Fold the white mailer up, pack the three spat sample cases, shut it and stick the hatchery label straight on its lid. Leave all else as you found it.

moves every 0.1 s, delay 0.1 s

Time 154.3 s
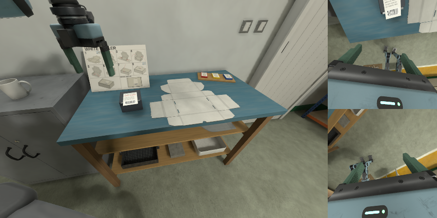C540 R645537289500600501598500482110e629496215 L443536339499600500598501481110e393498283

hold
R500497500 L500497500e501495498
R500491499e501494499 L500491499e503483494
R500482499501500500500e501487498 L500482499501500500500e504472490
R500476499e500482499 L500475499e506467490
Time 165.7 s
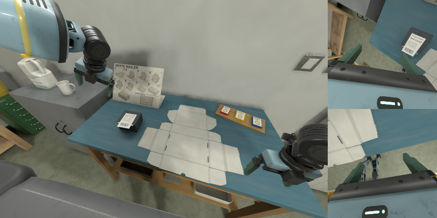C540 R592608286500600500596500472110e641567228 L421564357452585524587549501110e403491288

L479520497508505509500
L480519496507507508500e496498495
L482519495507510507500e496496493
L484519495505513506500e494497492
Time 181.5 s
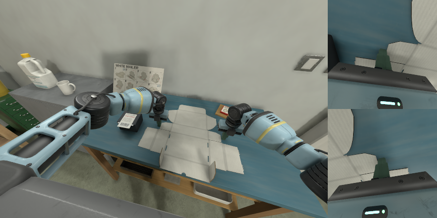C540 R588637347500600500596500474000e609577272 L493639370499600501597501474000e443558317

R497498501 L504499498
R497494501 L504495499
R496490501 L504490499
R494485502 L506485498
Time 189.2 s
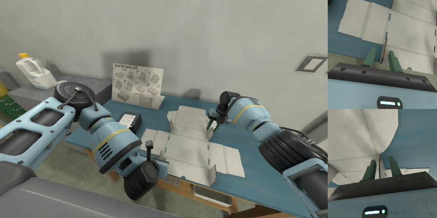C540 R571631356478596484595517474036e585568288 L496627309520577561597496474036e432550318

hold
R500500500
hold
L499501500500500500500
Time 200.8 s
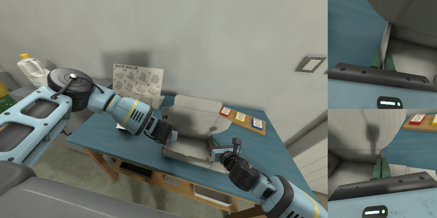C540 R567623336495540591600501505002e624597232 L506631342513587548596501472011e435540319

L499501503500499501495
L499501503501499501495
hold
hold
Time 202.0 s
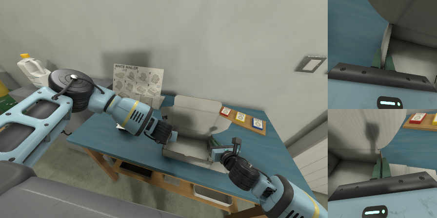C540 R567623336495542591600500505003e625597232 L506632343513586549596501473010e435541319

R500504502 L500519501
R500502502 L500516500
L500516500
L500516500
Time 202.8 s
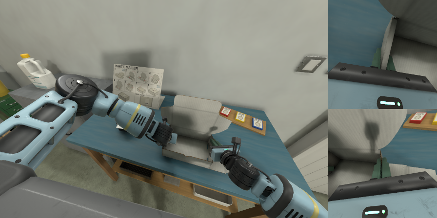C540 R567623337495543590600500505003e624597233 L506637343512588546596501474011e436544319

L501518501
hold
hold
hold
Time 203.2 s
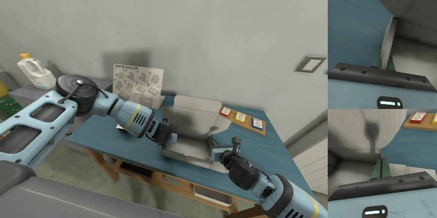C540 R567623337495543590600500505003e625597233 L506637343512588546596501474010e437544319

hold
hold
hold
R501501502500500500517 L501512501503500500490
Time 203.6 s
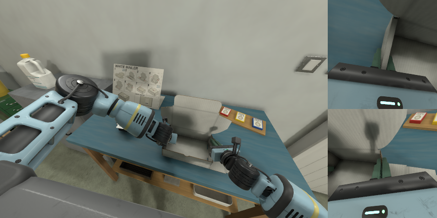C540 R567623336495543590600500505003e625597233 L506637343512588546596501474010e437544319

R501498502 L501508501
R503479500499501500500 L501507501
R507461496497503500500e512480509
R514470486491506500500
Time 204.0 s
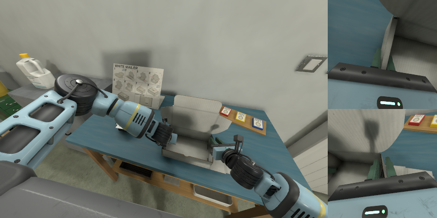C540 R567617335496544590600501504020e625596233 L506637342512588546596501474010e436544318

R520493479486509501480 L501507501
R520509478483510502500
R516519483483510502500
R509527488483510502500 L501507501503500500500
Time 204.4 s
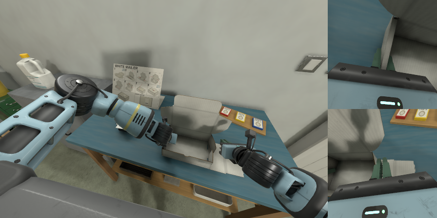C540 R574614327506561579600502491000e630588234 L506637342512588546596501473010e436544318

R504532493483511502500
R500535496483511502500
R495534499484510501500
R476522505490506501500e475515528
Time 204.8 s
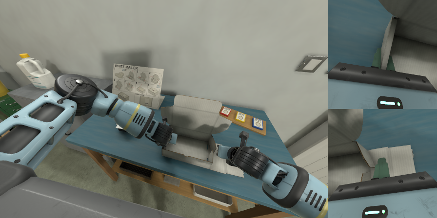C540 R576628324514579560597501476000e626592238 L506637342512588546596501473009e436544318

R463508511496502501500
R486501503493500502500
R520499491486500503500
R541498485483500504500
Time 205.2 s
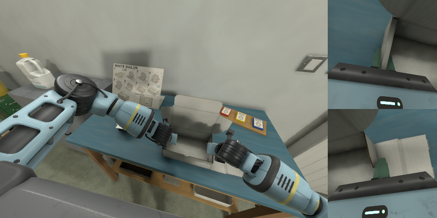C540 R568631325514586550596500472000e618596247 L506636342512588546596501473009e437544318

R542497484483500505500
R541497485483501506500
R541498485483501505500
R541498485483500505500
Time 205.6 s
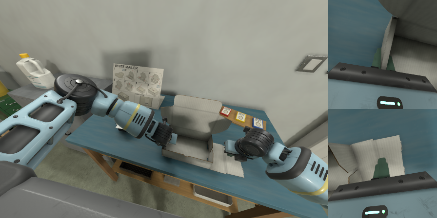C540 R586629319508596527596500472000e626589243 L506636342512588546596501473009e436544318

R540500485484500505500
R535509487486501504500
R528519490488501503500
R515522494492500502500
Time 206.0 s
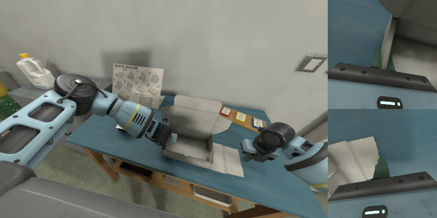C540 R601632313501600505596500472000e631583239 L506636342512588546596501473009e436544318

R502518499
R492511503e496503505
R487505505
R487503505
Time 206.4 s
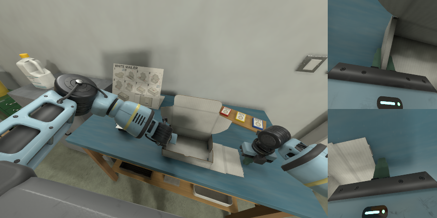C540 R602637312500600500596500472000e630584240 L506637342512588546596501473009e436544319

R491502503
R494499502
R497496501
R496492502
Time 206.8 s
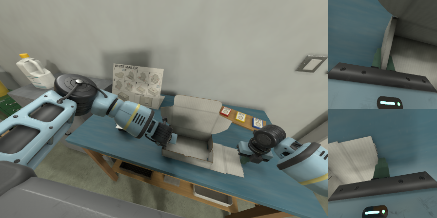C540 R599637313501600500596499472000e629585242 L506636342512588546596501473009e436544318

R495488502
R493486503
R491484504
R488483504
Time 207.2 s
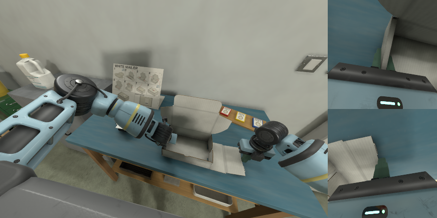C540 R599632313501600500596499472000e629584242 L506636342512588546596501473009e436544318

R485485505
R482488506
R484493505
R505502499
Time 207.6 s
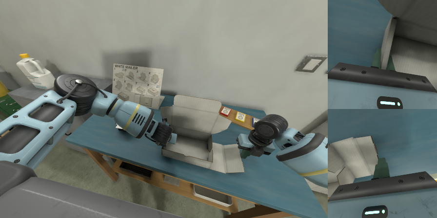C540 R594625315502600500596498472000e628583246 L506637342512588546596501473009e436544319

R526512492
R528523492
R515530495
R501525500
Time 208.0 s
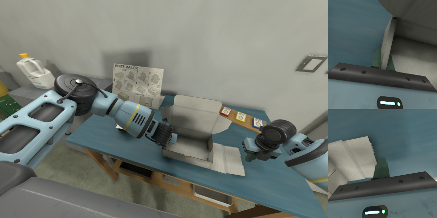C540 R602631312500600500596500473000e631582241 L506636342512588546596501473009e436544318

R494514503
R491504504
R489498504
R488486505
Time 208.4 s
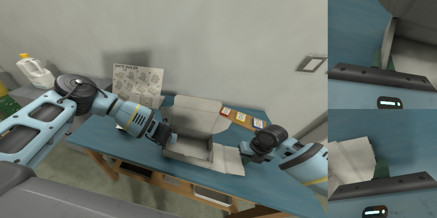C540 R600636313500600500596500472000e630585241 L506636342512588546596501473009e436544318

R486475505
R480473507e497493515
R476476508
R475478508
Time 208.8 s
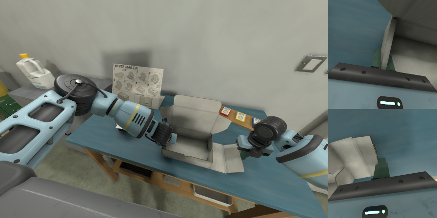C540 R594626315501600500596499472000e628583245 L506636342512588546596501473009e436544319

R475477508e493493519
R475475509e496483521
R476474509500500501520e497478521
R476479509501500504500e498481516
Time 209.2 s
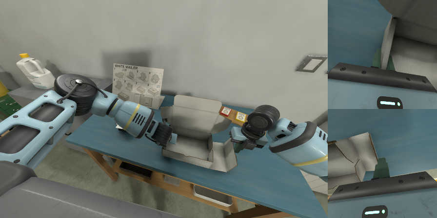C540 R583616317500600500596500473000e626579253 L506636342512588546596501473009e436544318

R475486508502501508534e499487510
R473494509502501509500e496496508
R471500510503500509524
R469507510503500509500
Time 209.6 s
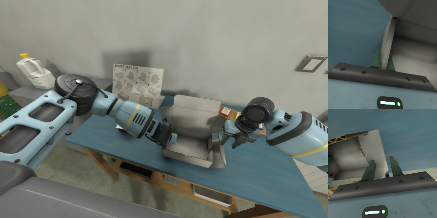C540 R572611321490599503596510473047e624574259 L506637342511588546596501473009e436544319

R470513510503500509508
R479518507
R488520505
R489515504499500498500
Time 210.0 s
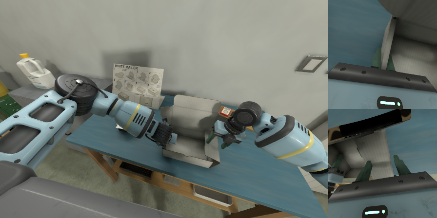C540 R561616324481598506594520473062e620579261 L506637342511588546596501473009e436544318

R487508505499500494482
R491506505500500489500
R496509505503500484478
R500516505508501484500
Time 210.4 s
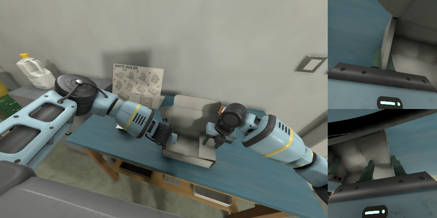C540 R557620326492599506596510473042e615580266 L506637342512588546596501473009e436544318

R502523505512501487500
R504526505515501491500
R505524505517500493496e507509488
R507514505517499494500
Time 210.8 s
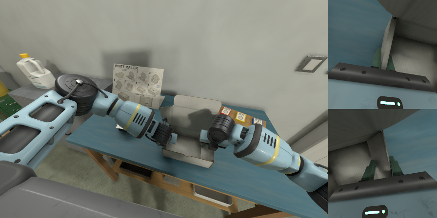C540 R558628328509596525596498471036e613583266 L506637342512588546596501473009e436544318

R508504504516499495486
R511499503513500496500
R510498501510500497490
R510498501505501497490
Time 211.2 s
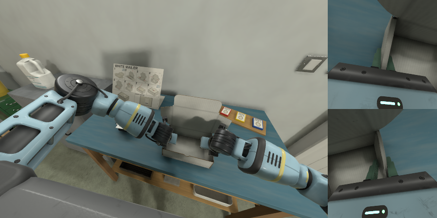C540 R560629329514588545596499472021e616584261 L506637342512588546596501473009e436544318

R509498500502501498490
R508498500
hold
R505499501500501498494
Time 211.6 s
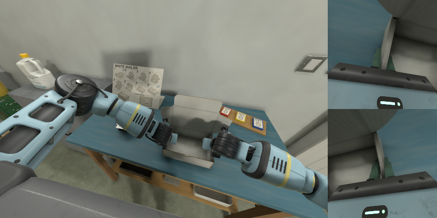C540 R561629328514587548596500473012e618584259 L507636342513588546596501473009e436544318

R505500501500501498494
R505500501500501498495
R504500501499501498495
R504500501499502498495
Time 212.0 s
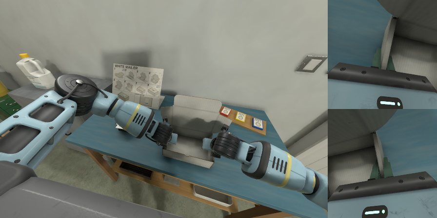C540 R562629329514587548596499473009e619584259 L507637342513588546596501473009e436544318

hold
hold
R504499501500501499500
hold
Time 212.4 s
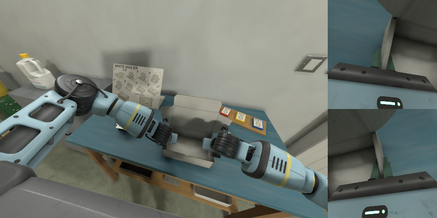C540 R562629329514587548596499472008e618584259 L507637342513588546596501473009e436544318

R503501501500501499508 L498507501503499501508
R502505501
R501509501
R501511501
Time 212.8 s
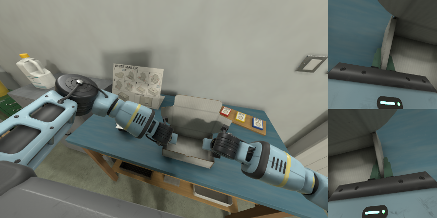C540 R562630329514587548596500473009e618585259 L506637342512588546596501473010e436544318

R501516501
R501518500
R501517500 L498508501
R501516500 L498509501
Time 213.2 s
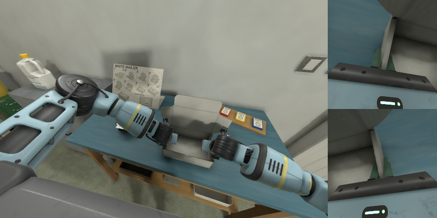C540 R562633329514586549596500473009e618586258 L506637342512588546596501473010e437544319

R501518500 L497511501
R501520500 L497515501
R501522500e496506500 L497518501
R501520501501501497508
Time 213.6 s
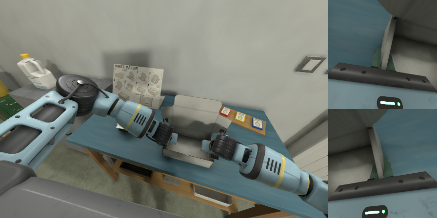C540 R562635330514587547596500472010e618587259 L507637343512588546596501473010e437545319

hold
R501519501
L497518502
hold
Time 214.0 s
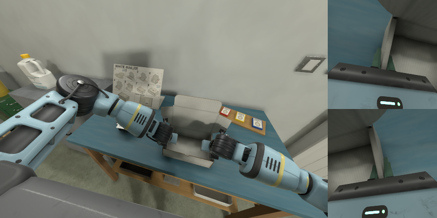C540 R562635330513588546596500472010e618586260 L507637343512588546596501473010e437545319

hold
R501508502502501497520 L497507502504500500521
R501497502 L497496502
R501489503 L498488502504500499500
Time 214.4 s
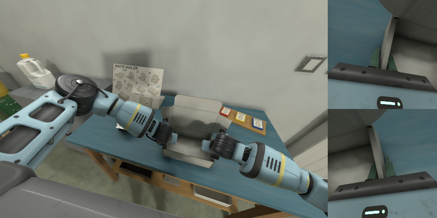C540 R562634328514589544596499473025e617586259 L506636342511588545596502473024e436544318

R501482503503501498500 L499481501503500499510
R499472499496501501500 L500471497495500501500e498474497
R499464496488501504500 L500464495487500504500
R500460496484500505500 L498459495483499504500
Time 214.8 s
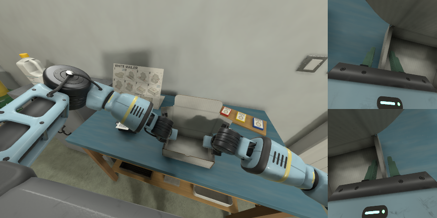C540 R562625328514590542596498471029e618583260 L505626342510590543596502473041e435538318

R504462494483499504500e501476514 L494461494482497503500
R517470491485495503500 L487467495484493501500
R532479489488492503500 L479474496486489500500
R544491489492489502500 L474482498489486498500
